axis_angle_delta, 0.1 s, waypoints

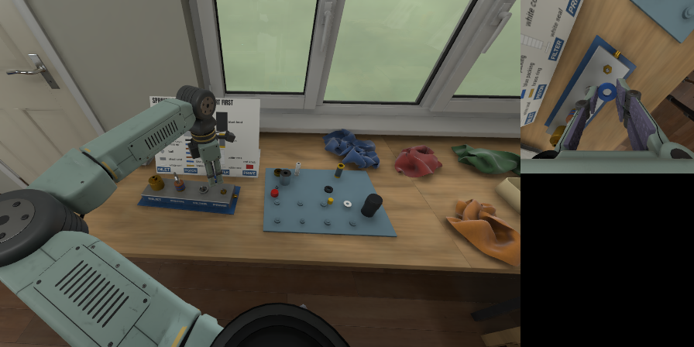R 658 267 861, 0 -1 -100, -75 -66 0, 29. Base. Camera 236 18 1320, 70 16 -69, 22 -98 0

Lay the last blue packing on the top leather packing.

position: -0.1 9.6 2.7; rotation: 0.00 0.00 -1.00 7.5; gripper: 1.9
base: 0.0 0.0 0.0
